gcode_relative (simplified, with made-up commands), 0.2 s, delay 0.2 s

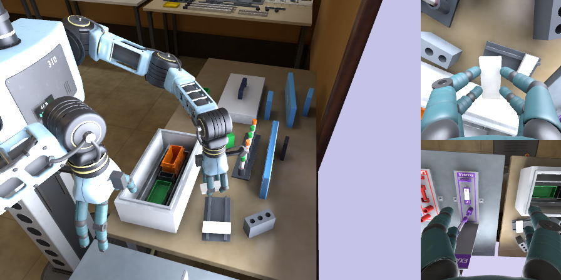R 381 -241 257, 0 0 -100, 0 100 0, 112, tips 19 -66 131, 19 66 131, -19 66 131, -19 -66 131. L 541 -1 97, 0 0 -100, 43 -90 0, 28, tips 19 21 130, 19 -23 131, -19 -22 131, -19 22 131. Base. Camera 641 -516 735, -16 73 -66, 98 21 0

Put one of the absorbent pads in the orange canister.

T2 G91 G1 X-35.2 Y24.1 Z5.7 A-0.1 B-0.4 C13.8 S13.3
